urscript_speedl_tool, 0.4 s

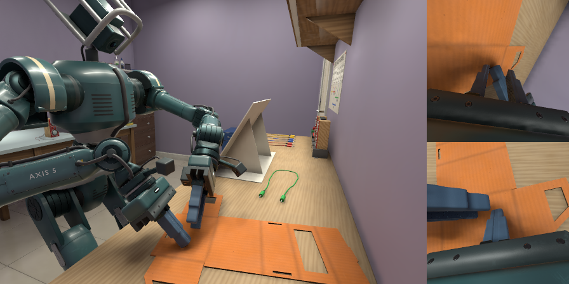R -55 285 399, 64 76 -12, -18 -1 -98, 0. L -34 258 425, -13 68 -72, -12 -73 -67, 32. Base. Camera 303, 0 22 98, 100 -2 0

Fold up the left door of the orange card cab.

speedl(in_tool([0.000, 0.000, 0.000, 0.00, 0.00, 0.00]), a=5) # right
rq_move(254) # right
speedl(in_tool([0.007, -0.049, -0.110, 0.55, 0.02, 0.00]), a=5) # left
rq_move(182) # left
set_base([0.000, 0.000, 0.000])
